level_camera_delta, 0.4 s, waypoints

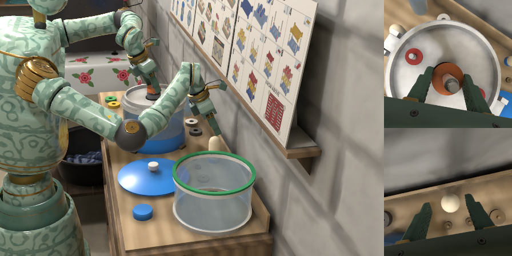R 88 709 1471, 41 91 11, 23 1 -97, 56. L -123 631 1628, 35 91 23, 54 1 -84, 48. Base. Camera 848, 1 44 90, 100 -2 0

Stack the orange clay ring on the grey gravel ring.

R500500500 L499507500500500500511 B500500500
